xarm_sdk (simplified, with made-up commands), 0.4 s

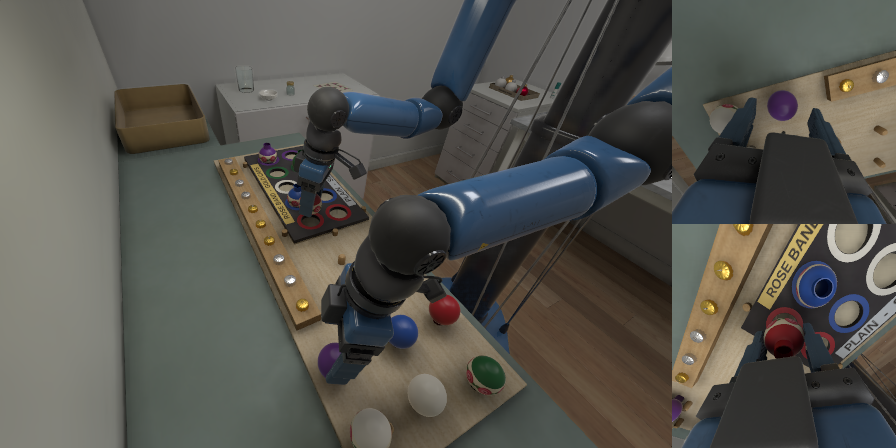R 484 -304 80, 7 -12 -99, -86 -52 0, 53. L 675 -5 100, 19 -15 -97, -63 -77 0, 75. Base. Camera 836 130 511, -53 -53 -66, -74 67 7
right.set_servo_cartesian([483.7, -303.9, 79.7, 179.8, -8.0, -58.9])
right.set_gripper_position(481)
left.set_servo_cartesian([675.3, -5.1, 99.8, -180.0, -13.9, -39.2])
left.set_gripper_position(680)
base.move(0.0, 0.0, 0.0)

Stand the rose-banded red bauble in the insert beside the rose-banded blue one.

right.set_servo_cartesian([483.8, -303.7, 77.5, 179.9, -7.9, -59.0])
right.set_gripper_position(427)
left.set_servo_cartesian([674.5, -5.0, 97.2, -180.1, -13.9, -39.2])
left.set_gripper_position(685)
base.move(0.0, 0.2, 0.0)
